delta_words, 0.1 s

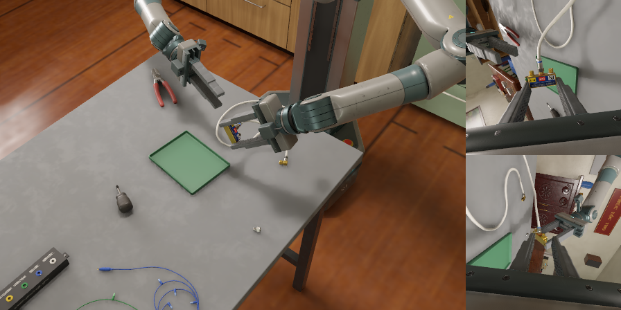R -38 882 966, 59 18 -79, 15 -98 -12, 36. L -2 901 852, -73 60 32, 45 78 -43, 54. Camera 1020, 0 76 66, 100 0 0

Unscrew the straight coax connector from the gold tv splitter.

R right 10 near 14 tipnear 4 tipright 4 L left 17 up 13 away 21 tipaway 10 ccw 5 tipleft 5 close 10
